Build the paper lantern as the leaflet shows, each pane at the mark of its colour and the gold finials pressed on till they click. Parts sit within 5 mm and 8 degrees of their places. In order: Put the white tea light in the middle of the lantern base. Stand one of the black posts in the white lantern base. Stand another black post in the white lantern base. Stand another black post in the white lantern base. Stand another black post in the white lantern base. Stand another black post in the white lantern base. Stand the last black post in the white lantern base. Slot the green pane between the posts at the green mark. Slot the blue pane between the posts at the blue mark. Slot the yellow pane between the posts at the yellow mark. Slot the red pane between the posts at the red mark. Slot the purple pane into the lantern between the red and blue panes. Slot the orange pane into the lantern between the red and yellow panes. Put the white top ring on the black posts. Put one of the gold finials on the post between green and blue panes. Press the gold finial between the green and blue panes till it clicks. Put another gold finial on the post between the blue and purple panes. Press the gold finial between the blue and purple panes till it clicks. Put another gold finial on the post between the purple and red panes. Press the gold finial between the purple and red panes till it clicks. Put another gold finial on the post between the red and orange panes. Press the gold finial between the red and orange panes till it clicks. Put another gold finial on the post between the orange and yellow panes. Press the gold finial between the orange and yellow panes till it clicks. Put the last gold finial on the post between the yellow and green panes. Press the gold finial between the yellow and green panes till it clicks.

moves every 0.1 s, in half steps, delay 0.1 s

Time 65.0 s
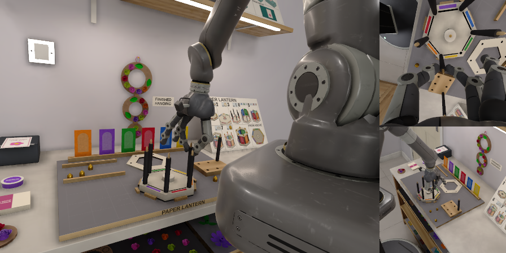C512 R506553418496600504422495562012t500481676i530596676m500516678r470595676e544408363

Rt500497500
Ri500508496m500503500r500508496
Rt500497501i500518490m500504501r500518490
R500494500t500496501i500520488m500506501r500520488
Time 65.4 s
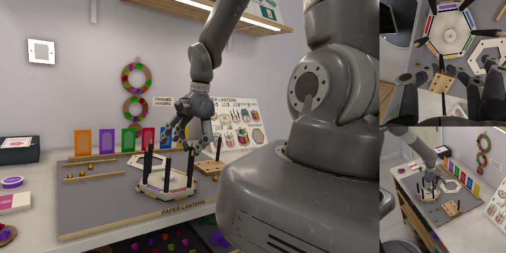C512 R506553418496600504422495562018t500478675i530600674m500519677r470599674e544408363

R500484500i500518488r500518488
R500462500t500497500i500512491r500513490
R502444501i500508493r500509493
R511450513
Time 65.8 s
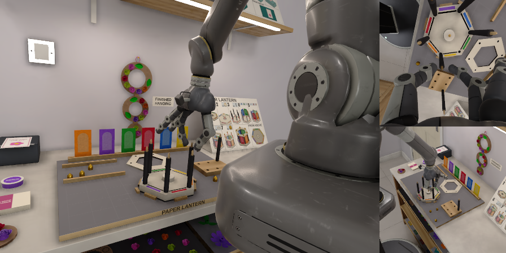C512 R506547418496600504422495562027t500474676i530621660m500524678r470620660e545407359

R522468531r500503498
R534488555i500502499
R547500571
R554504579e517516552
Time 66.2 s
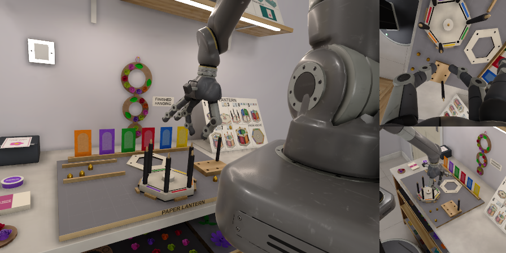C512 R512541427496600504422495562028t500473676i530625657m500524678r470624658e547406357

R556506583
R556506583r500502498
R554506582
R554504579
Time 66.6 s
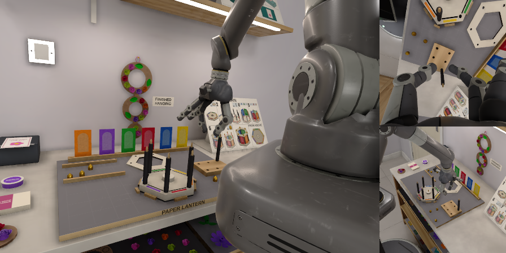C512 R524542446496600503422495562028t500473676i530625657m500524678r470623658e551410369

R552504575
R541504559
R526502539
R513500519
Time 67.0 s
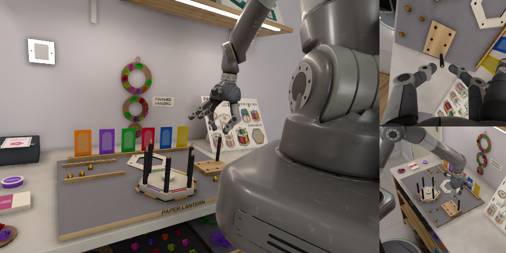C512 R534543460496600503422495562028t500473676i530625657m500524678r470623659e554415380

hold
R498500499500502500500
hold
hold
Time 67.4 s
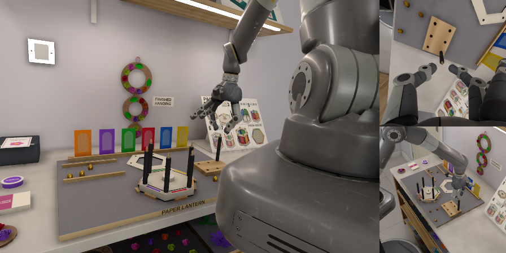C512 R535543462496600503423495563028t500473676i530625657m500524678r470623659e554416381

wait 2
R500514500
R500530500t500504500m500496500r500502498
R499542502t500505500m500495500
R499544502m500495500
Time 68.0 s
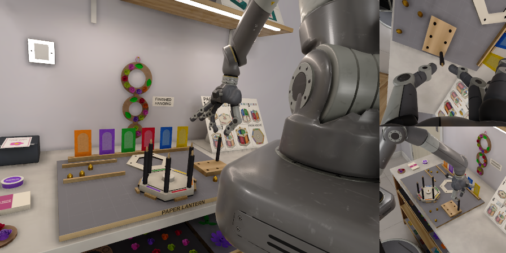C512 R535546462496600503423495563026t500474676i530625657m500524678r470623659e554417383

R500532500t500505500m500495500
R500516500t500505500m500495500
R501506498t500502500i500499501m500496499r500502498
Rt500505498i500497503m500491497r500499500
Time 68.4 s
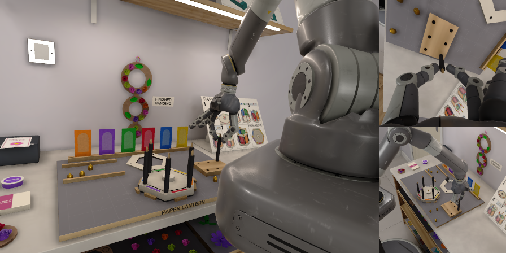C512 R535553462496600503423495563014t500480676i530625657m500518678r470622659e554420387

R502500501t500501499i500500499m500497499r500503497
Rt500505499i500499501m500493498r500502498
Rt500508497i500495504m500488495r500499500
Rt500509497i500492506m500487495r500495504
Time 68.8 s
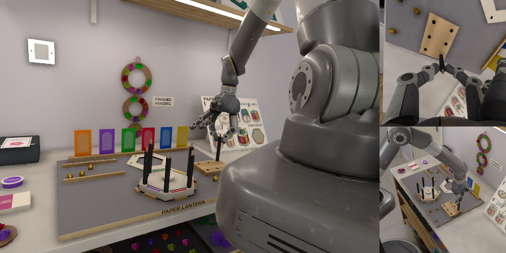C512 R535554462496600503423495563011t500481675i530623658m500515678r470619662e554420387

Rt500509497i500492506m500487495r500494505
Ri500492506r500496503
Ri500492505r500497502
Ri500492505r500497502
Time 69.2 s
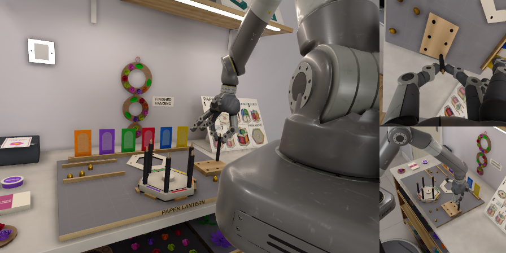C512 R535554462496600503423495563009t500482675i530614665m500514677r470612668e554420387

R500498500i500492505
R500490500i500492505r500497502
R498480499i500492505
R498456499i500492504
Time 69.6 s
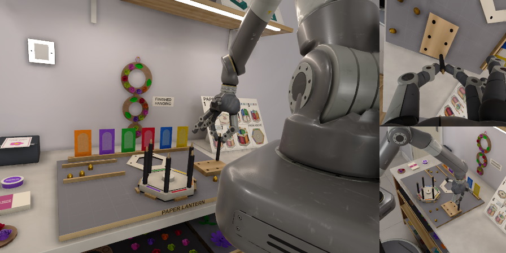C512 R535553462496600503423495563009t500482675i530604671m500514677r470609670e554420387

R495438496
R479444482
R456464465i500497501
R434486452
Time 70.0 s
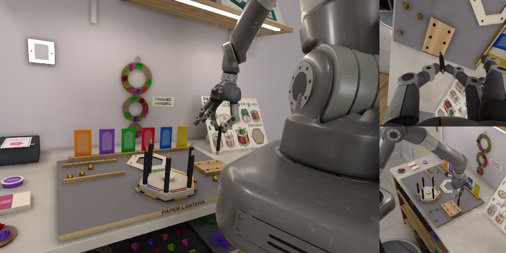C512 R533542460496600504423494563009t500482675i530597675m500514677r470607671e553415380

R422500441
R417510437
R417514437
R419516438500498500500
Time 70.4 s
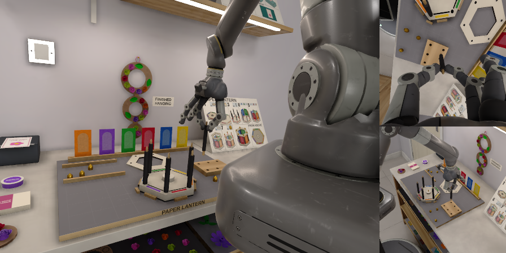C512 R517541448496600504423495563009t500482675i530595676m500514677r470607671e548412373

R419516438e481496486
R419514438
R426514441
R443510456
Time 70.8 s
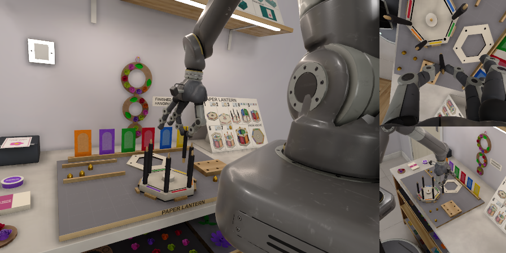C512 R498544434496600504422495563009t500482675i530595676m500514677r470607671e542411369

R464508471
R484504488
hold
hold
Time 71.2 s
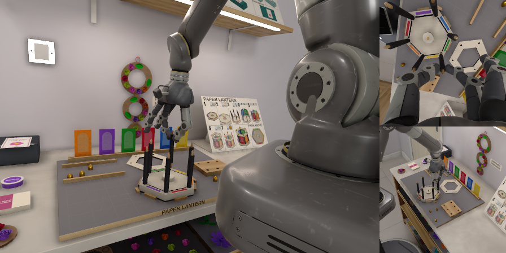C512 R489546427496600504422495563009t500482675i530595676m500514677r470607671e539411368

hold
R500500500
hold
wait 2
R498504499
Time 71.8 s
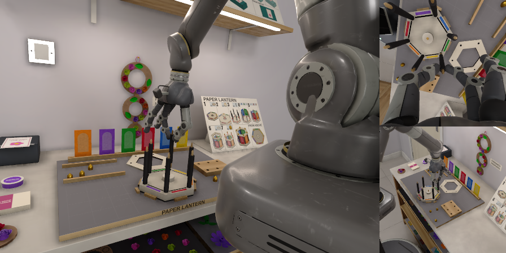C512 R489546427496600503422495562009t500482675i530595676m500514677r470607671e539411368

R498508499
R500508500
R500508500
R500510500
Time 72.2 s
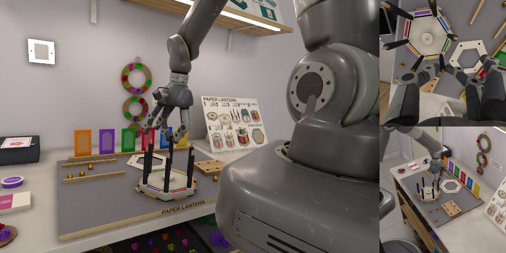C512 R489548427496600503422495562009t500482675i530595676m500514677r470607671e538411369

R500510500
R500508500
R500508500
R500510500
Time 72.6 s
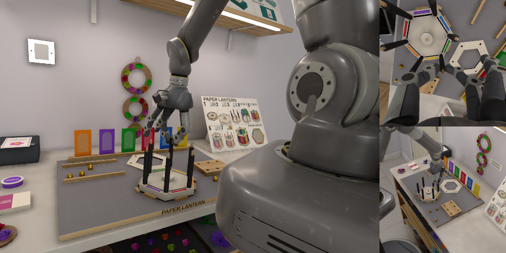C512 R489550427496600503422495562009t500482675i530595676m500514677r470607671e538412370

R500510500
R500508500
R500508500t500504499m500493498
R500506500t500501500m500499500
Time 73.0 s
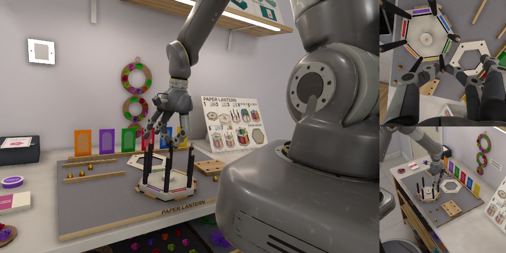C512 R489552427496600503422495562009t500482675i530595676m500515677r470607671e537413372

Rt500498500m500501500
Rt500497500m500503500
Rt500496499m500503499
Rt500497500m500503500
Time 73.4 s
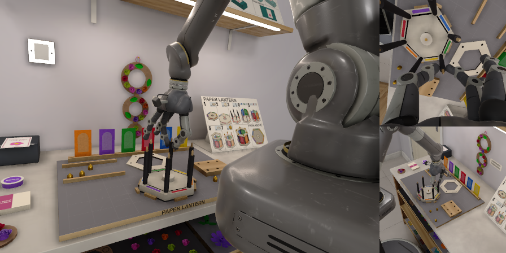C512 R489553427496600503422495562014t500480676i530595676m500517678r470607671e537413372

Ri500511494m500503500r500507495
Rt500498500i500520489m500503500r500510493
Ri500520488m500502500r500513490
R500496500t500501500i500520486m500497500r500512490
